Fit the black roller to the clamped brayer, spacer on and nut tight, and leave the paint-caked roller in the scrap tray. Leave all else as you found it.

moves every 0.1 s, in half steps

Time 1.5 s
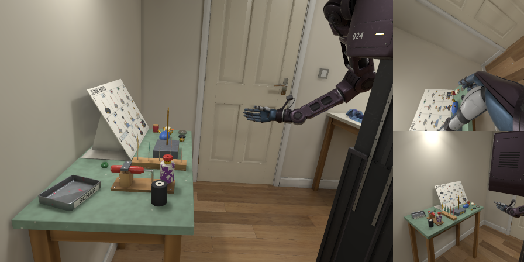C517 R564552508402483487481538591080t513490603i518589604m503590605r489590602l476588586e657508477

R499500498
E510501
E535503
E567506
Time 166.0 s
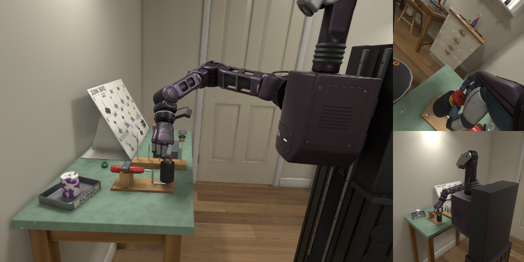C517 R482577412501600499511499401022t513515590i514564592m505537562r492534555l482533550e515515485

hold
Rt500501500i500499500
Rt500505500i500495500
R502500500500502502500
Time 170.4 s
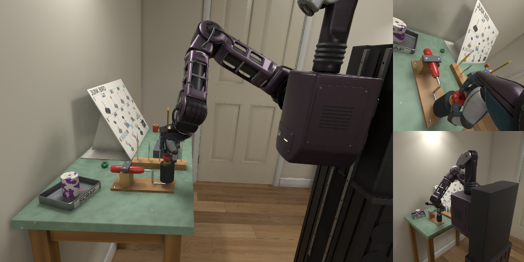C517 R483577412500600500446500584011t515523590i515555591m505538553r492536547l481535542e507487440

R500500500500534500500e501498474
R502500500500534500500e506490467
R502498500500534500500
R500500500500534500500
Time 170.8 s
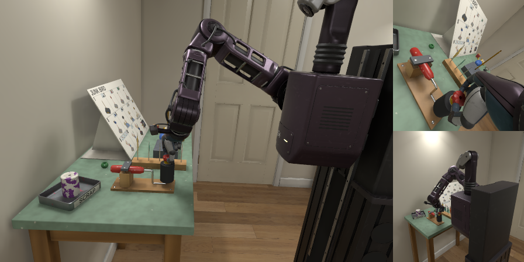C517 R483577412500600500466500594011t514523590i515555591m505538553r492536547l481535542e507486435

R500500500500532500500
R502500500500522500500
hold
hold
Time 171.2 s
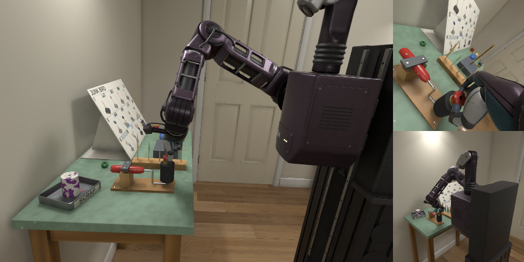C517 R483577412500600500478500597011t513523590i515555591m505538553r492536547l481535542e506488434

R502500500500502500500t505526484i506474482
Rt505528482i506473480
R502500500500506500500
R502498500500512500500
R502498500500522500500t506528482
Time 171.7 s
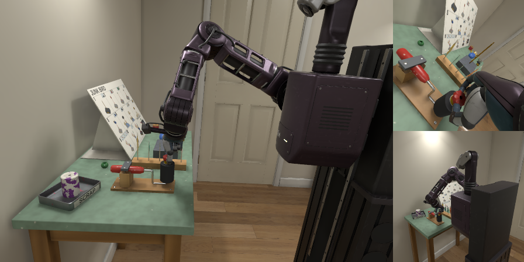C517 R483577412500600500483500598011t512523590i515556592m505538553r492536547l481535542e506488434

R502500500500528500500i506472479
R502500500500532500500e497506490
R502500500500534500500
R502498500500536500500e500500482
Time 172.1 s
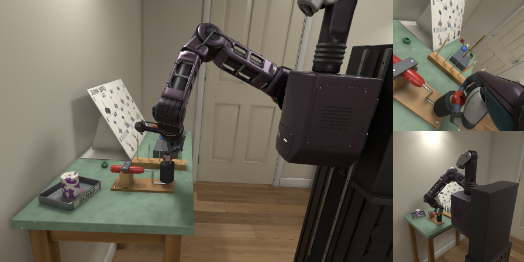C517 R482577412500600500503500600011t512524590i515556591m505538553r492536547l481535542e506490433

R502498502500536500500e502498482
R502498502500534500500
R502498502500532500500e501502488
R504498500500524500500
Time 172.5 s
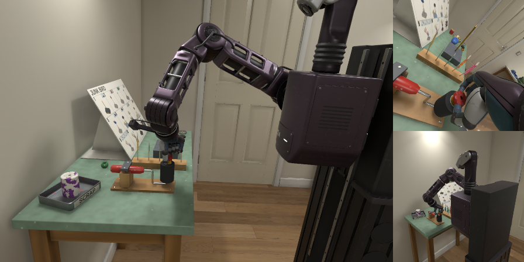C517 R482577412500600500523500597011t510524590i516556592m505538553r492536547l481535542e506490430

hold
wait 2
Rt506516493i502483492
Rt499500500i500499500
Rt499498500i499502500
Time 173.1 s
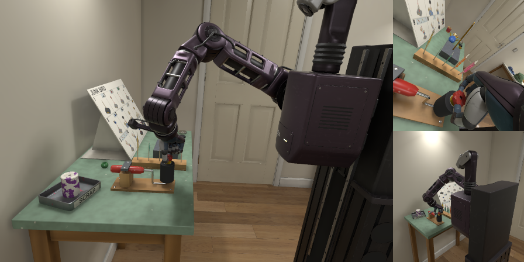C517 R482577412500600500526500597011t510523591i517556592m505538553r492536547l481535542e506490429

Rt499496499i499504499
Rt500492500i498507499m500499502r500500501l500500501
R502500500t503492500i498507499m500500505r500497503l500499502
Rt503495500i498504500m500500505r500499504l501498505
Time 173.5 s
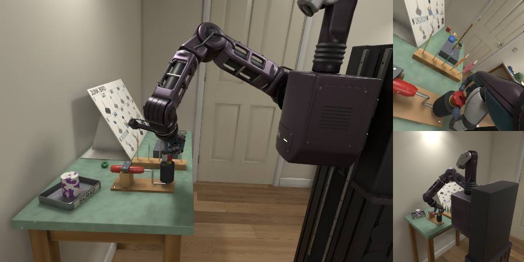C517 R483577412500600500526500596022t510515591i514564591m505537555r492535548l481534543e506490429

Rt503499500i499500500m500500505r500498504l501499503
Rt502501500m500500504r500499505l501500502
Rm500499504l500500501
Rr500501503l500500501
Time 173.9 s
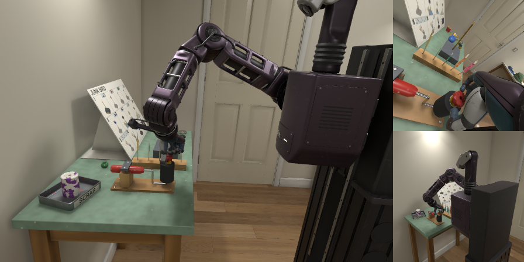C517 R483577412500600500526500596023t513515591i513564591m505537561r492533554l482533547e506490429

Rr500500501l500500501
Rm500500501r500500501l500500501
Rl500500503
R502500500500498500500
R502500500500492500500
R502500500500480500500
